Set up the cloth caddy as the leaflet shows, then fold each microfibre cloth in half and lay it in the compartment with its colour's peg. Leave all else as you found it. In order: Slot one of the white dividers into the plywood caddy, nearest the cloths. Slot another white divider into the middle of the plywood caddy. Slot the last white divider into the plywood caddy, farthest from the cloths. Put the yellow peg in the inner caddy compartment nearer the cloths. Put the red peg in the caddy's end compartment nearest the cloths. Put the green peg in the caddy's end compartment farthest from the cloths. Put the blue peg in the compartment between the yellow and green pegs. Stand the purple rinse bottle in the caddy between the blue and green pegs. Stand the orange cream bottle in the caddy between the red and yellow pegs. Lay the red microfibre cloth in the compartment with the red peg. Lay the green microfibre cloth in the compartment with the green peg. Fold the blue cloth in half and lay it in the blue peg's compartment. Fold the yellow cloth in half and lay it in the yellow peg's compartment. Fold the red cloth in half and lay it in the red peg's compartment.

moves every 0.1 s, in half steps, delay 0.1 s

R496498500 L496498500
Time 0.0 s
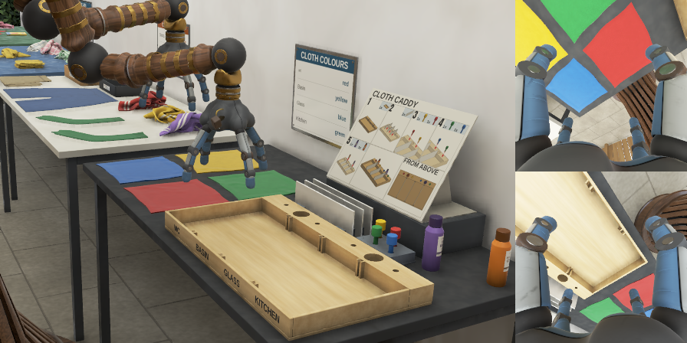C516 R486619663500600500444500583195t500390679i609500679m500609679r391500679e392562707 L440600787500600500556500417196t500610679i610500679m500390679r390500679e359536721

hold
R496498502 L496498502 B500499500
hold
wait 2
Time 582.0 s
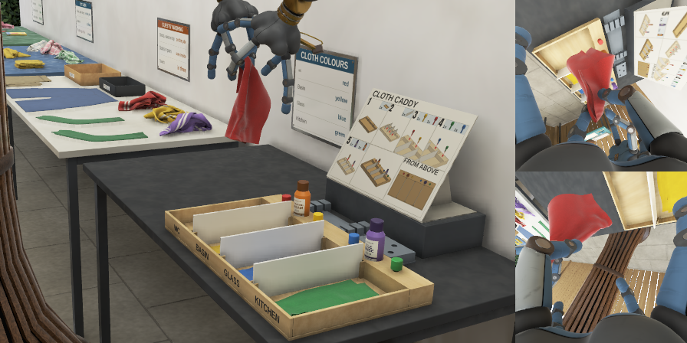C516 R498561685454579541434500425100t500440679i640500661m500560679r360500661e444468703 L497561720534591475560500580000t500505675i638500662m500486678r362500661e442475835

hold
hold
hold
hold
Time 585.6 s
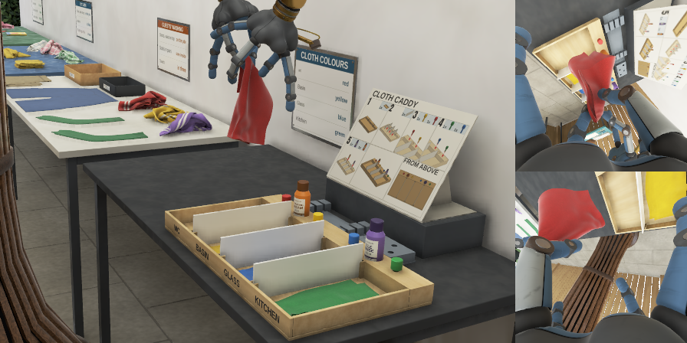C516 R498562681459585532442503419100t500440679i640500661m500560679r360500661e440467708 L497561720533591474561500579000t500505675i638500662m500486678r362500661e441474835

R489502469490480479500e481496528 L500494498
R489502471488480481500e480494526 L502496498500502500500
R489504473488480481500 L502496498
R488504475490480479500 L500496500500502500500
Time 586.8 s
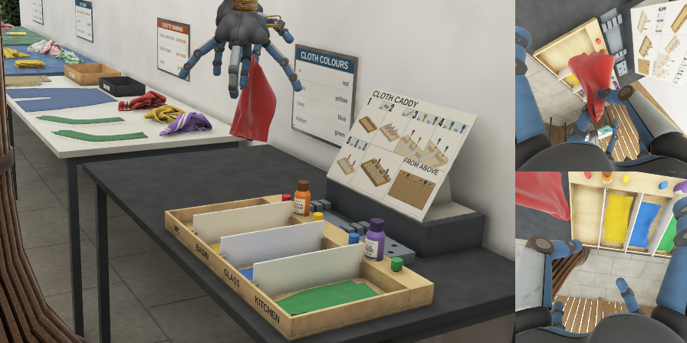C516 R492567667496600503484503401100t500440679i640500661m500560679r360500661e421461731 L499559721532591473564500576000t500505675i638500662m500486678r362500661e441474835

R486512499504482476500e485488510 L500494500
R486512499504484476500 L500496500500502500500
R484514500504484476500 L502496500
R484514500504484476500 L502496500500502500500
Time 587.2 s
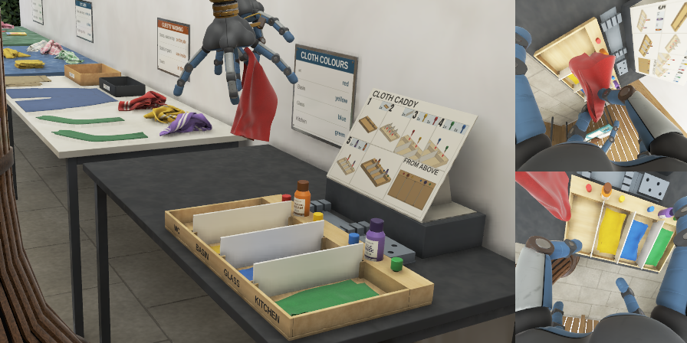C516 R490571667517598507500507400100t500440679i640500661m500560679r360500661e416458734 L500559722531591473566500575000t500505675i638500662m500486678r362500661e441473836

R484514502504484478500 L502496500
R484516504506484477500 L500496500500502500500
R484516504506484475500 L500496498
R482518504504484476500 L500496498500502498500
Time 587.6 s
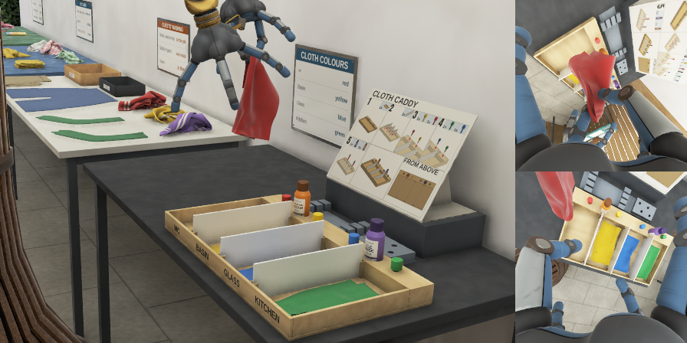C516 R488574669533593514514509401100t500440679i640500661m500560679r360500661e414460737 L501558722531591472567500574000t500505675i638500662m500486678r362500661e440473836

R484518506506482475500 L500496498
R487516507506482475500e508542501 L500496500500502500500e502494498
R487516507506484475500e508544501 L500496500e502494496
R486518505506484475500e510548501 L500496498500502500500
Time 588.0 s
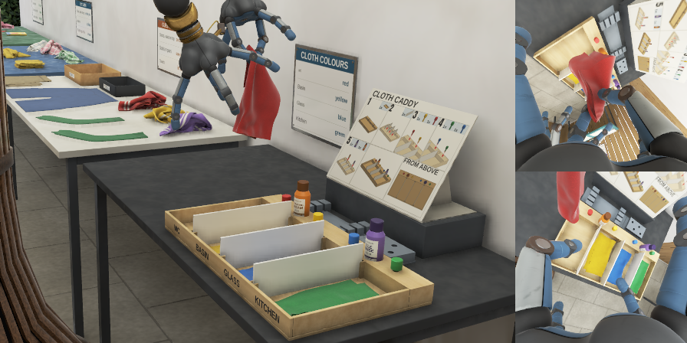C516 R485577670546586521527508404100t500440679i640500661m500560679r360500661e414468738 L502558722531591471568500574000t500505675i638500662m500486678r362500661e440473836

R486518505506482475500 L502496498
R489516507506482475500 L502496500500502500500
R491516509506484475500 L500496500
R491518511506484475500 L500494500500502500500
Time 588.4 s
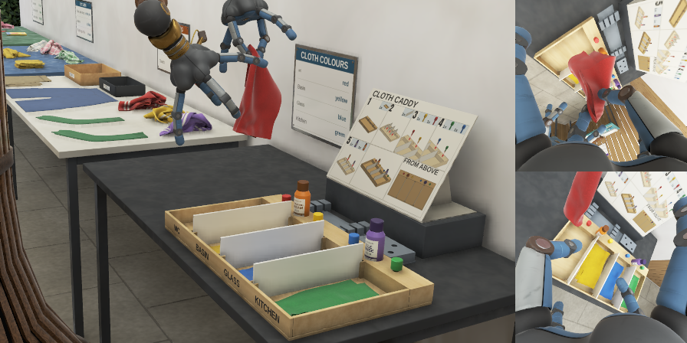C516 R484581673560574532543504410100t500440679i640500661m500560679r360500661e416480738 L502557723530591471569500572000t500505675i638500662m500486678r362500661e440472837

R489520511508484475500 L500494500
R491522515514488477500 L502496500502502500500
R494524519518492476500 L502496498
R496524520518492476500 L502496498500502500500
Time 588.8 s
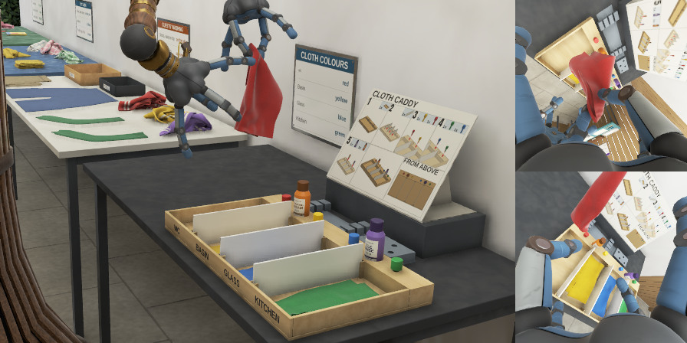C516 R482585677568560543553501415100t500440679i640500661m500560679r360500661e418493736 L503556723530591471570500571000t500505675i638500662m500486678r362500661e440472837

R496524522518490476500e525546469
R498524524520490478500e525546467 L500496500500502500500
R500522524520492478500e515550472 L500496500500504500500
R503522526518492476500e500562480 L500496498
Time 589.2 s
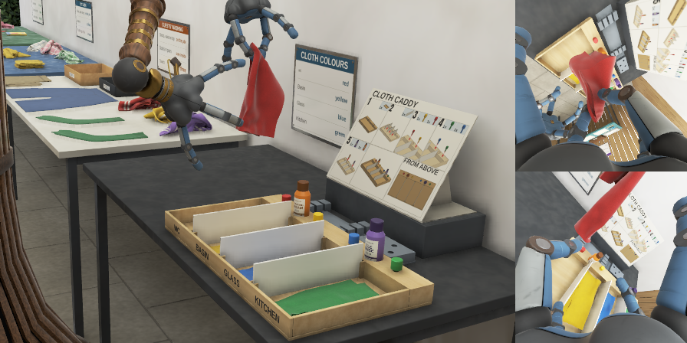C516 R483590683574540554558502419100t500440679i640500661m500560679r360500661e422504730 L504556724529591471571500570000t500505675i638500662m500486678r362500661e440472837

R503524526518492476500e485574489 L500496498
R501524528518492476500e473580493 L500496500500502498500
R503522526518492476500e452594501 L500496500
R502520524516492480500e438596504 L500496500500502500500
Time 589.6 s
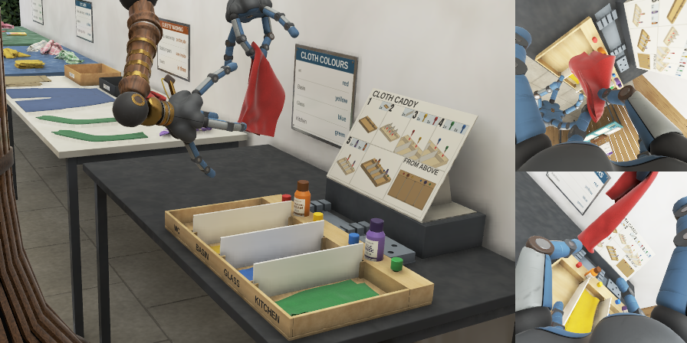C516 R484595690576518563564501423100t500440679i640500661m500560679r360500661e419519727 L505555724529591470572500569000t500505675i638500662m500486678r362500661e439472837

R500516522512494483500e444580499
R499510514509496487500e464552498 L500496498
R499508506507498491500e480532496
Re492514497
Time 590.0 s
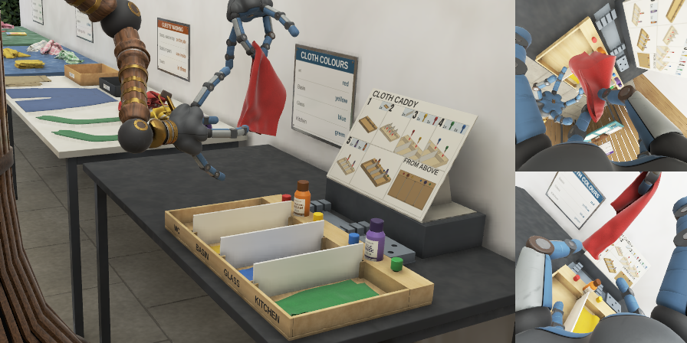C516 R485598695573502568568500427100t500440679i640500661m500560679r360500661e408536728 L505555724529591469573500568000t500505675i638500662m500486678r362500661e439472837

hold
hold
R498498500
hold
